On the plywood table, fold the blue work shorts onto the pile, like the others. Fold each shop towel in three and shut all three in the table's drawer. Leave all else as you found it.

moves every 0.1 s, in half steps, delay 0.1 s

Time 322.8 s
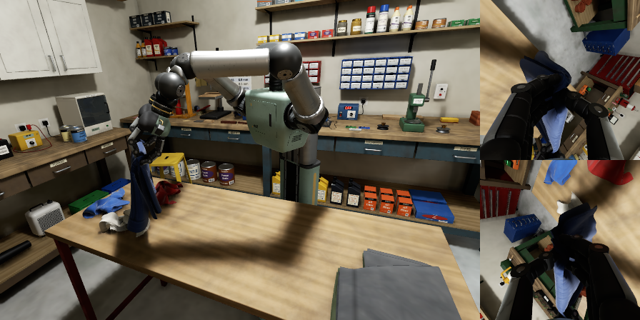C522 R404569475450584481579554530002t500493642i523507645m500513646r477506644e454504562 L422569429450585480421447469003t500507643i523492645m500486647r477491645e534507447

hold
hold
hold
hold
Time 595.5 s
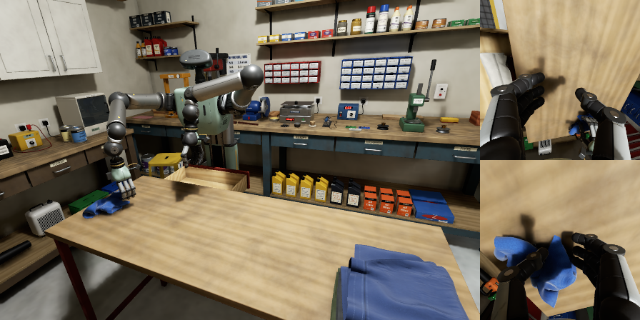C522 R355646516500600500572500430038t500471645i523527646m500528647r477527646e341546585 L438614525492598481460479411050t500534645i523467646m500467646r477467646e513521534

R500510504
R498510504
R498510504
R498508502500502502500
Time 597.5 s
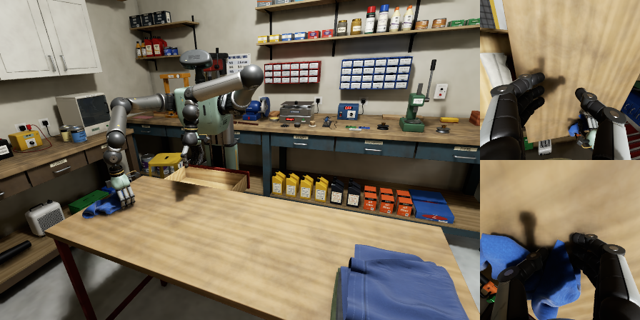C522 R353655515500600500571500430038t500471645i523527646m500528647r477527646e343552583 L438614525492598481460479411050t500534645i523467646m500467646r477467646e513521534

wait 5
R500500504
hold
R500502504
Rt500501500
hold
Rt500507499i500497500m500497500r500497500
Rt500512497i500494499m500494499r500494499
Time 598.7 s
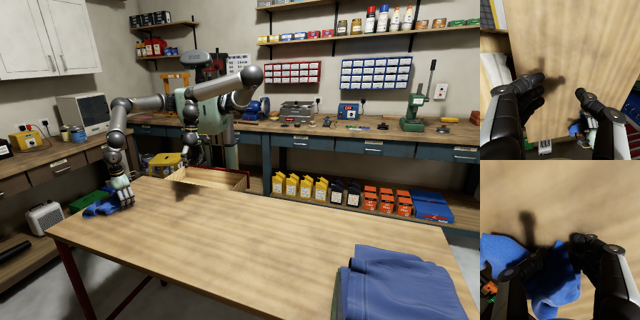C522 R353655515500600500571500430038t500472645i523527646m500528647r477527646e343552583 L438614525492598481460479411050t500534645i523467646m500467646r477467646e513521534

Rt500516495i500492498m500491498r500492498
Rt500513495i500492498m500491498r500492498
R498500504t500510497i500494499m500492499r500494499
R498500504t500504500m500496500
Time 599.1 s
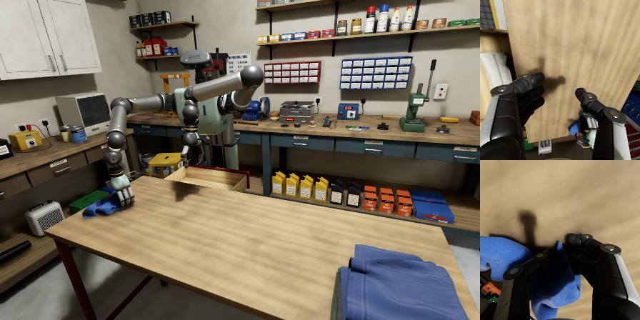C522 R353655515500600500571500430015t500486641i523519645m500520645r477519645e343553583 L438614525492598481460479411050t500534645i523467646m500467646r477467646e513521534

Rt500499502i500499501r500499501
R500500504t500496503m500500501
hold
R500502504t500496502i500501501r500501501
Rm500501501
Rt500497501r500501501
Rt500496502i500502501m500503501r500503501
R500502504t500497501m500502501r500502501
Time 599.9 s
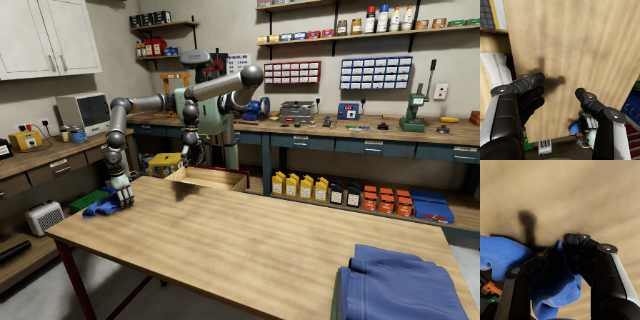C522 R352655515500600500571500430015t500484644i523517646m500517646r477517646e343553583 L438614525492598481460479411050t500534645i523467646m500467646r477467646e513521534

Rt500501500i500500501m500500501r500500501
R500502504t500505499i500498500m500498500r500498500
Rt500507498i500497499m500497499r500497499
R498502504t500511496i500494498m500494498r500495498
Rt500510496i500494498m500494498r500494498
R498500506t500508497i500495499m500495499r500495499
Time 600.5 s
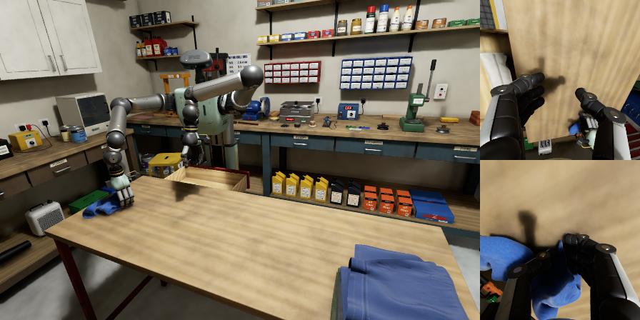C522 R352655515500600500571500430007t500490642i523515645m500515645r477515645e343553583 L438614525492598481460479411050t500534645i523467646m500467646r477467646e513521534

Rm500496500r500496500
R500500504t500504499i500497500r500497500
Rt500505499r500497500
Ri500498500m500495499
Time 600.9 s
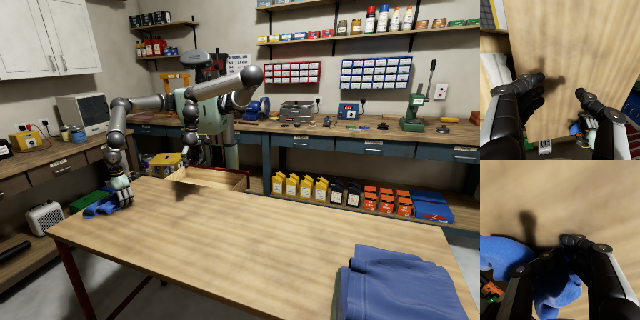C522 R352655515500600500571500430000t500494641i523509644m500512645r477510644e342553583 L438614526492598481460479411050t500534645i523467646m500467646r477467646e513521534

Rt500506498i500498500m500494499r500497500
Ri500497499
Rt500507497m500493498r500497499
Rr500497499
R500502504i500498500
hold
hold
Rm500492498
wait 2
R498490502 L498498500500500502500t500502500i500498500m500498500r500498500
R496476500t500508497i500498499 L496500496502500504500t500506500i500494500m500494500r500495500
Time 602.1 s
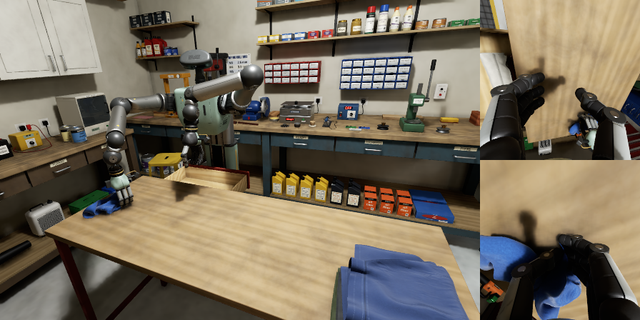C522 R352655515500600500571500430000t500495642i523507644m500513646r477508644e342552583 L438614525492598481460479411050t500534645i523467646m500467646r477467646e513521534

R496460496r500497499 L494500492502500506500t500509500i500491500m500491500r500491500
R496448496498498500500 L494500488502500508500t500509500i500491500m500492500r500492500
R496436494496486502500t500508496m500491497 L492500488504500510500t500506500
R494430494494476504500i500498500 L490502486506500512500i500497500
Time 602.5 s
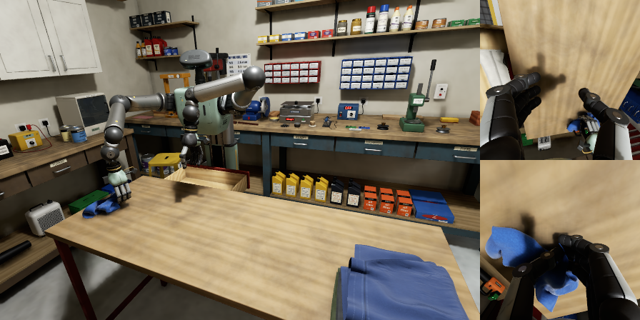C522 R351648514500600500572500430001t500495642i523506644m500513646r477507644e342548584 L437615523487598483460479411064t500541645i523460646m500460646r477460647e516523534

R494430494494472506500 L490504486506500512500i500499500
R494432494492470506500m500490497 L492504486504500512500
R494434496492470506500e502452514 L492502488504500512500
R494436498492472506500t500509496r500497499e502454514 L492502488506500512500
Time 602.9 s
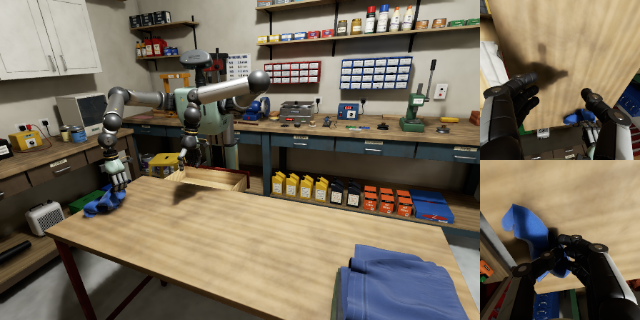C522 R350633512497600495584500446001t500495642i523506644m500513647r477507644e341538587 L435616520479597487462480410069t500544645i523457646m500458646r477458646e520527534

R496438498492472506500i500498499e500460516 L492502488506500512500
R498440500494470506500e502462516 L490504488504500512500
R500442504494470506500 L490504490504500512500
R502444504496472508500 L492502490504500510500
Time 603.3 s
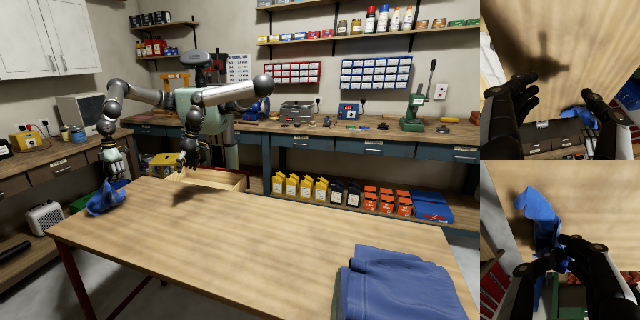C522 R349620511494599488594502466001t500495642i523505644m500514647r477506644e341528591 L433617517471595491464480409069t500544645i523457646m500458646r477458646e525531534

R504446506496472510500 L492500492504500510500
R508446508496470510500m500489496r500497499 L492502492504500510500
R508448510496470510500 L492502492504500510500
R508450510496472510500 L490502492504500510500
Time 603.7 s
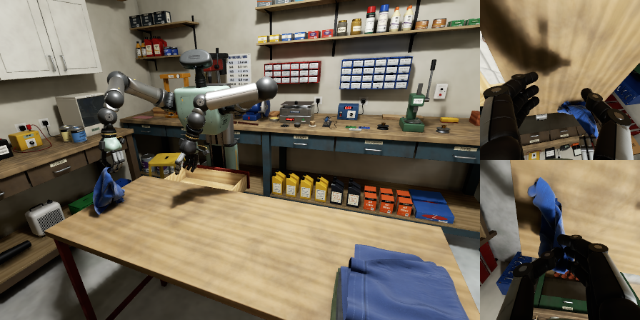C522 R350608512490598483599508487000t500495642i523505644m500514647r477506644e341520596 L431617514463593494466481408069t500544645i523457646m500458646r477458646e528535534

R508450512496472508500 L490502492504500510500
R510450512496470508500e508464522 L490502492504500510500
R510452512496470510500 L490500492504500510500
R510452514496472510500 L490500494504500510500
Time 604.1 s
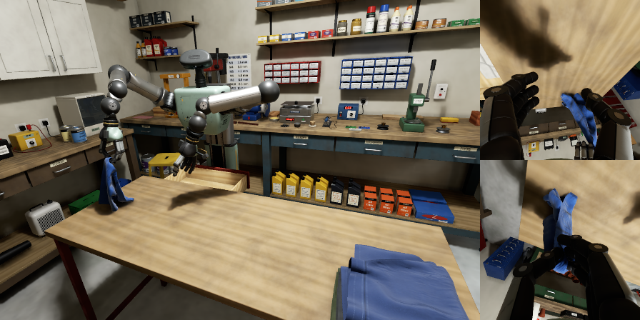C522 R352598513488597478599514508000t500495642i523505644m500514647r477506645e342512601 L429618512457590497467481408069t500544645i523457646m500458646r477458646e530538534

R510452514496472510500 L490502494504500510500
R510452512496472510500 L490502492504500510500
R512450512496472508500 L490502494504500510500
R512450512496472508500 L490502494504500510500
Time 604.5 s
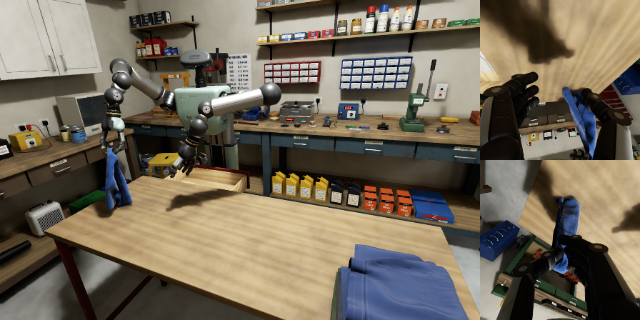C522 R354588515485595472593523528000t500495642i523505644m500514647r477506645e343505607 L426619510450587500468482407069t500544645i523457646m500458646r477458646e532541534

R510450514498472512500 L490500494504500510500
R508452514498472514500 L490502494504500510500
R510452514498472514500 L490502494504500510500
R510450514498474514500e522472522 L490502494504500510500
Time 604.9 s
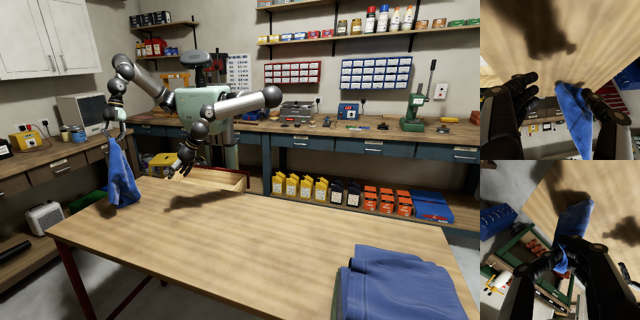C522 R357577517484593467583531547000t500495642i523505644m500514647r477506645e344499612 L424620508444583503470483406069t500544645i523457646m500458646r477458646e533544534

R510450514498474514500e524470524 L488502496504500510500
R512450516498472514500e518476522 L488502496504500512500
R512450516500472514500e508484518 L488502496504500512500
R510452516498474514500e502492514 L490504496504500510500
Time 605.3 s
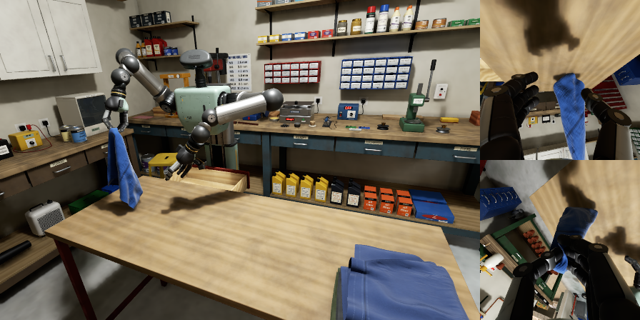C522 R359567520481591462568540562000t500495642i523505644m500514647r477506645e348493619 L422620507438578506471483406069t500544645i523457646m500458646r477458646e534547533

R510452514498474514500e502488516 L488502496504500510500e498508498
R508452516498474514500 L488502496504500510500
R510454516498476514500 L490502496504500510500
R508460514500478512500 L492502498504500508500
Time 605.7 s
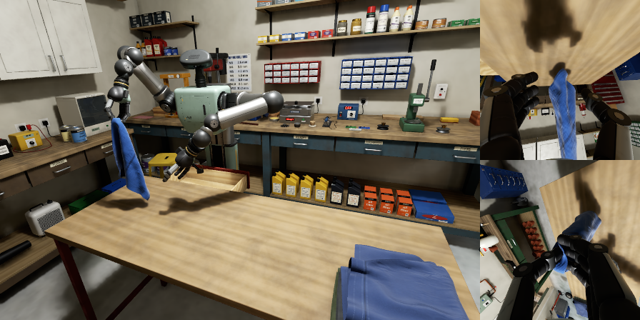C522 R362556522480588458550546573000t500496642i523505644m500514647r477506645e349490623 L419621505432573508472484405069t500544645i523457646m500458646r477458646e534549533

R506472510500484508500 L494500498502500506500
R502480506500490506500e498502502 L494500498502500504500
R500490506500494502500
hold
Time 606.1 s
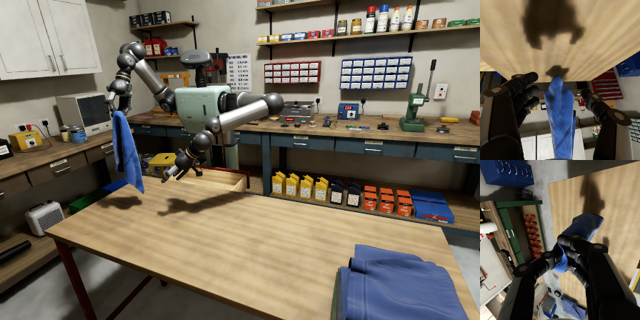C522 R363550524479587455537550579000t500496642i523505644m500514647r477506645e350488627 L418622504429569510473485405069t500544645i523457646m500458646r477458646e534551533

hold
hold
hold
hold
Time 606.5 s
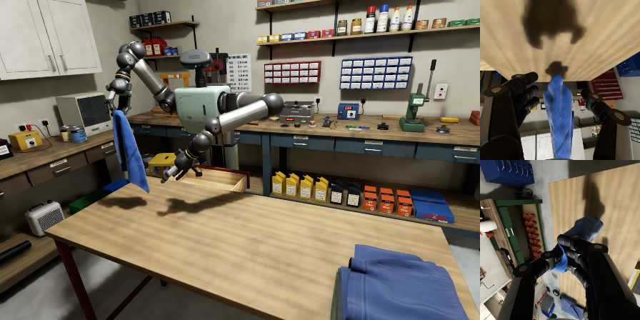C522 R363549524479587455536550579000t500496642i523505644m500514647r477506645e350488627 L418622504429569510473486405069t500544645i523457646m500458646r477458646e534551533

hold
hold
hold
hold
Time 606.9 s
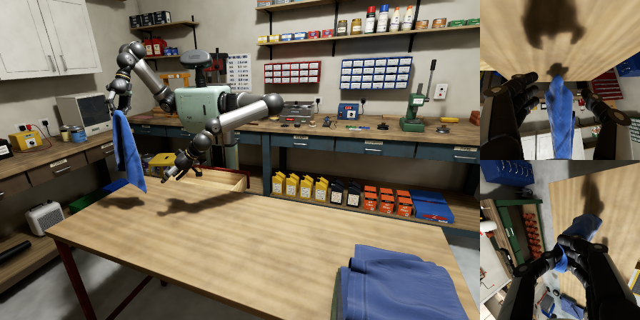C522 R363549524479587455536550579000t500496642i523505644m500514647r477506645e350488627 L418622504429569510473486405069t500544645i523457646m500458646r477458646e534551533

hold
hold
hold
hold
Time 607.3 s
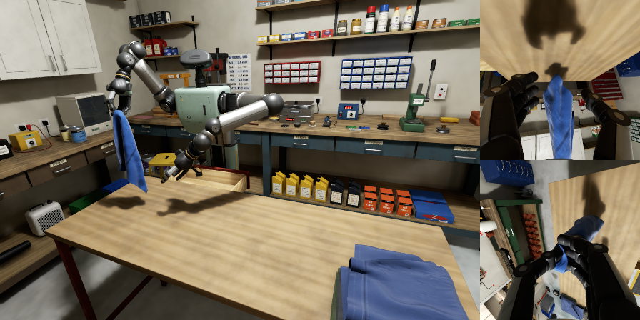C522 R363549524479587455536550579000t500496642i523505644m500514647r477506645e350488627 L418622504429569510473486405069t500544645i523457646m500458646r477458646e534551533

hold
hold
hold
hold
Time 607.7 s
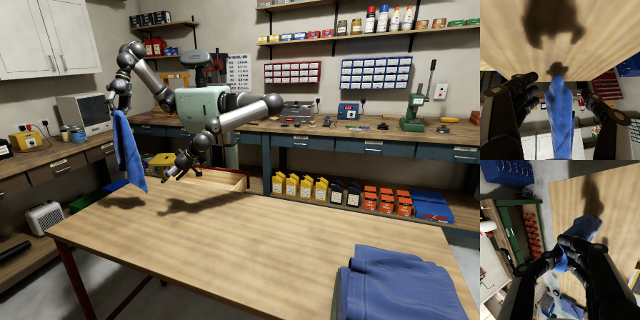C522 R363549524479587455536550579000t500496642i523505644m500514647r477506645e350488627 L418622504429569510473486405069t500544645i523457646m500458646r477458646e534551533

hold
hold
hold
hold
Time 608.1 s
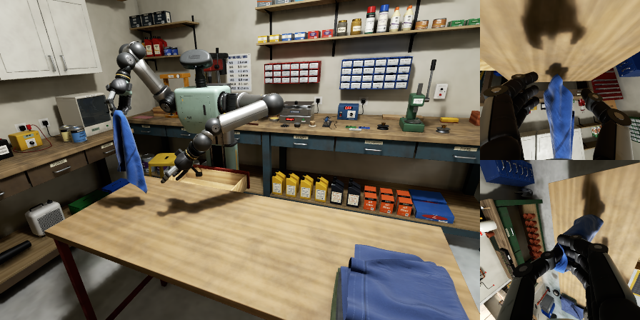C522 R363549524479587455536550579000t500496642i523505644m500514647r477506645e350488627 L418622504429569510473486405069t500544645i523457646m500458646r477458646e534551533

hold
hold
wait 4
R500498502498504498500 L500498504t500498500i500503500m500503500r500503500
R500498502498508496500 Lt500495500i500505500m500505500r500505500
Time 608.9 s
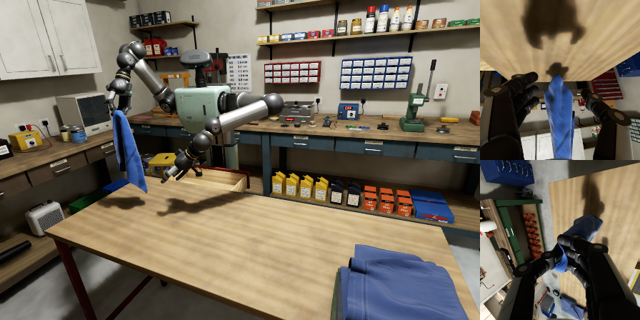C522 R363549524479587455536550579000t500496642i523505644m500514647r477506645e350488627 L418622504429569510473486405069t500544645i523457646m500458646r477458646e534551533

R498498504500512492500 L502496506i500505500r500505500
R498498504500516490500 L502496506500502498500t500495500i500505500m500505500r500505500
R498498504500520486500 L504494506t500495500i500505500m500505500r500505500
R498498504500522484500 L504494506500502498500t500495500i500505500m500505500
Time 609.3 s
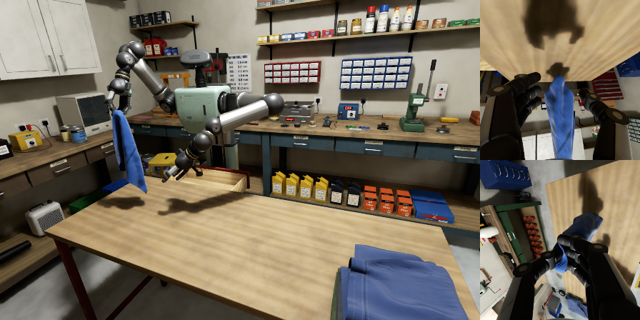C522 R363549524480588456545548575000t500496642i523505644m500514647r477506645e349489626 L418622505429570510472486405060t500540645i523462646m500462646r477463647e534551533

R498498504500524484500 L504494508500502498500t500498499i500501500m500501500r500501500
R500498504500524484500 L502496508502502496500t500493499i500504500m500503500r500504500
R500498504500524486500 L504496506t500499500i500501500m500500501r500501500
R498498504500524486500 L504494506500502498500t500494500i500503500m500503500r500503500
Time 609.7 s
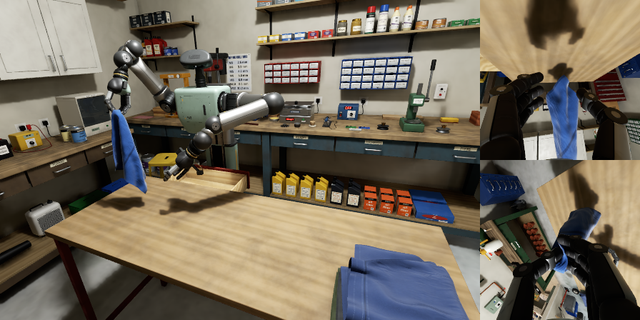C522 R363549524483590459563541566000t500496642i523505644m500514647r477506645e349490624 L419621506431571512471487405052t500536645i523466647m500466646r477466647e534550533

R498498506500524484500 L504494508500502498500t500501500i500501500m500501500r500499500
R498498506500524484500 L504496508500502496500t500501500i500500501r500499500
R498498504498524484500 L504496508500502496500i500499500r500499500
R498498504498524484500 L504496506m500499500
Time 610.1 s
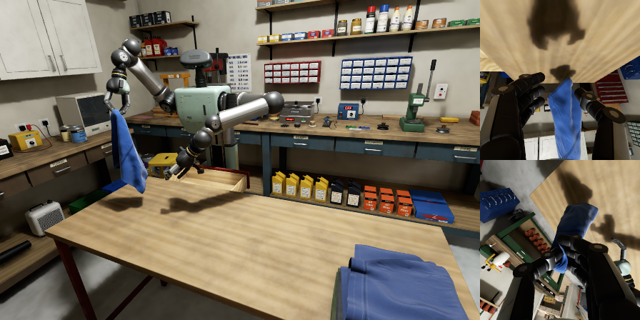C522 R363549525487592462578533553000t500496642i523505644m500514647r477506645e347491622 L420620507432572513469488406049t500534645i523468647m500468647r477467647e535550533

R498498504500522484500e498504494 L504494506500502498500
R498498504500522484500e506498498 L504494508
R500496504500524486500 L504494508502502496500
R500496504500524486500e500500498 L506496508502502496500
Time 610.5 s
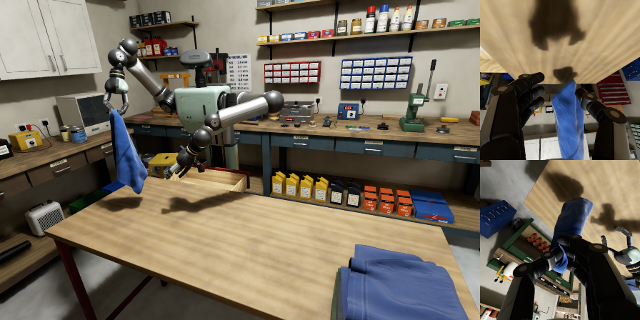C522 R363549525491593464589524538000t500496642i523505644m500514647r477506645e347492622 L421620508433573514468489406050t500534645i523467647m500467647r477467647e535549534

R498498504500524484500 L504494508500502498500
R496500504498520484500 L504496508500502498500
R498500504494504492500 L504496508500502496500
R500498504490488500500 L504494508500504496500
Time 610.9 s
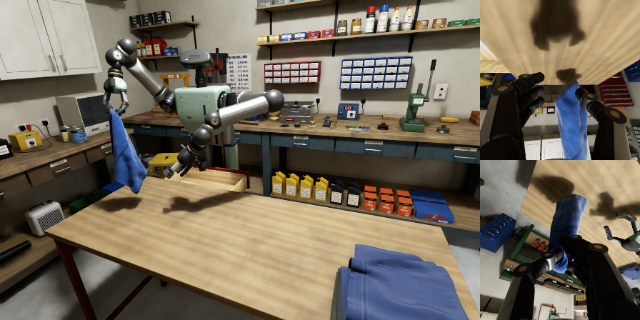C522 R363549525495593464597513522000t500496642i523505644m500514647r477506645e345492622 L423619509435574516466490406050t500534645i523467647m500467647r477467647e535548534

R500498506488478504500 L504494508
R502498506486474506500 L504494508500502498500
R500498504486476506500 L506494510502502496500
R500496502488476506500 L506494510502504496500
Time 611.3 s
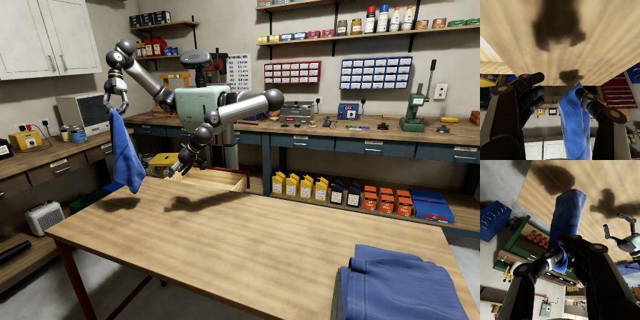C522 R363549525499590457592518534000t500496642i523505644m500514647r477506645e339494627 L424618510437576517464491407050t500534645i523467647m500467647r477467647e535547534

R500496500488476506500 L506494508500504496500
R502496502486476506500 L506494506500502496500
R502498502486476504500 L506494508500502496500
R502498502486474504500 L504494510
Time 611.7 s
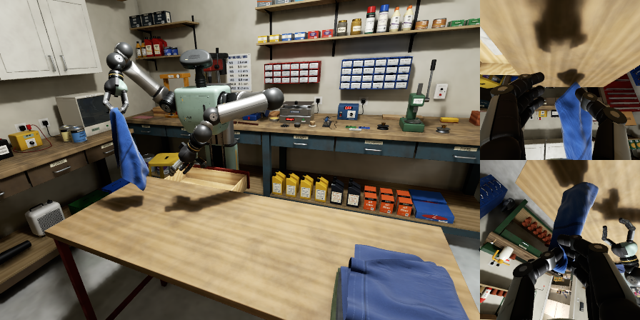C522 R364549524503586448584526548000t500496642i523505644m500514647r477506645e333496631 L425617511440577519462493408050t500534645i523467647m500467647r477467647e534546534

R500498502488474506500 L504494510500504498500
R500496502488476506500 L506494508502504496500
R502496502488478504500 L506494506
R502498502490480504500 L504496506500502498500
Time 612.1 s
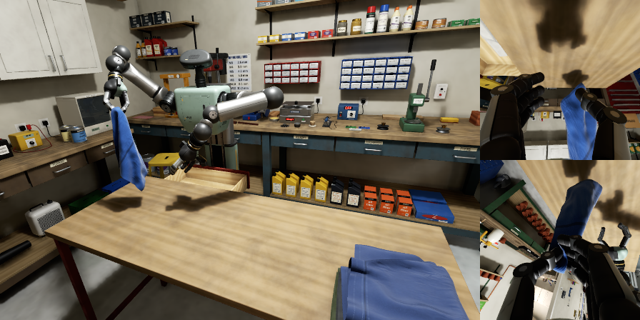C522 R364548524510581442573534560000t500496642i523505644m500514647r477506645e328500635 L426616513442579521460494409050t500534645i523467647m500467647r477467647e534544534

R500498502492486504500 L504496508500502498500
R500498502494490502500
hold
hold
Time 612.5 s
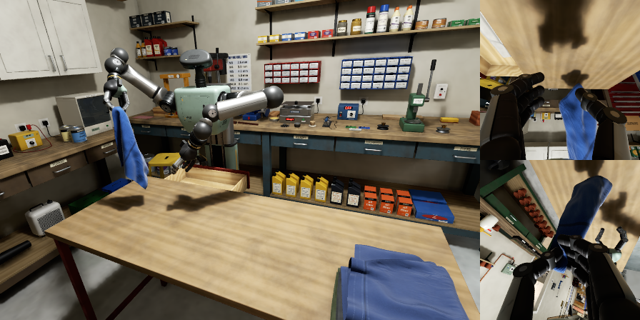C522 R364548524515578439565540565000t500496642i523505644m500514647r477506645e325502638 L427616514443579522459495409050t500534645i523467647m500467647r477467647e534544534

hold
hold
hold
hold
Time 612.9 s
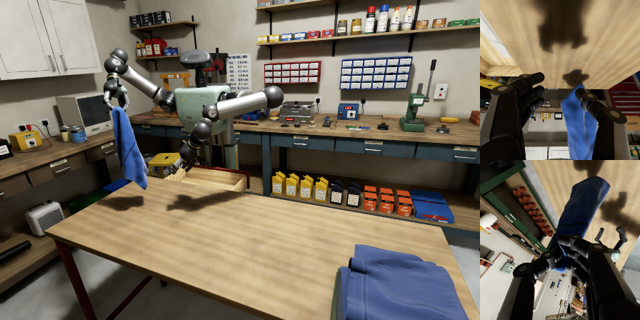C522 R365548523515577438564540566000t500496642i523505644m500514647r477506645e325502638 L427616513443579522459495409050t500534645i523467647m500467647r477467647e534544534

hold
hold
hold
hold
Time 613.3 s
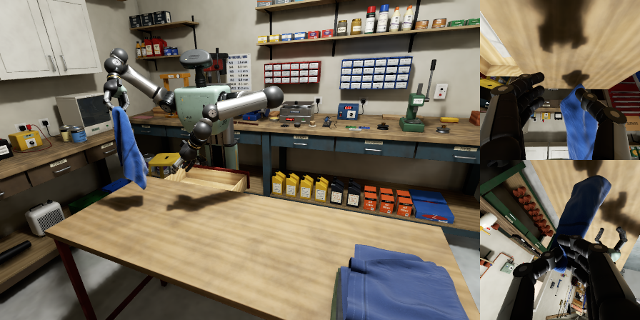C522 R364548523515577438564540566000t500496642i523505644m500514647r477506645e325502638 L427616514443579522459495409050t500534645i523467647m500467647r477467647e534544534

hold
hold
hold
hold
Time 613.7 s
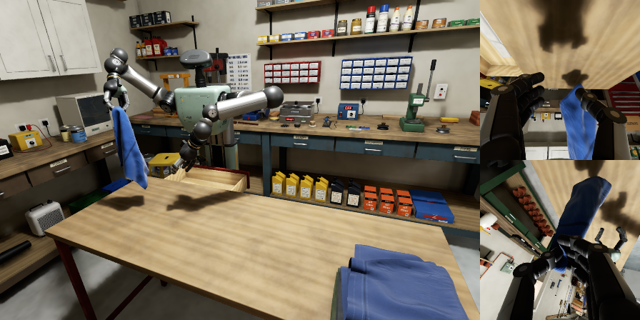C522 R364548523515577438564540566000t500496642i523505644m500514647r477506645e325502638 L427616513443579522459495409050t500534645i523467647m500467647r477467647e534544534

hold
hold
hold
hold
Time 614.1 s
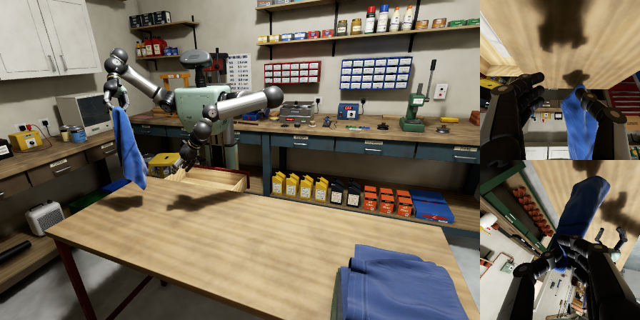C522 R365548523515577438564540566000t500496642i523505644m500514647r477506645e325502638 L427616513443579522459495409050t500534645i523467647m500467647r477467647e534544534

hold
hold
hold
hold
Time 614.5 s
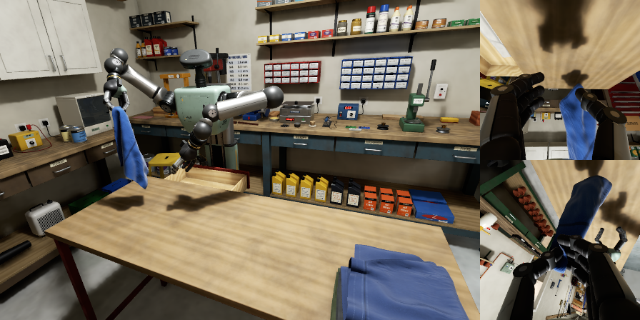C522 R364548523515577438564540566000t500496642i523505644m500514647r477506645e325502638 L427616513443579522459495409050t500534645i523467647m500467647r477467647e534544534

hold
hold
hold
hold
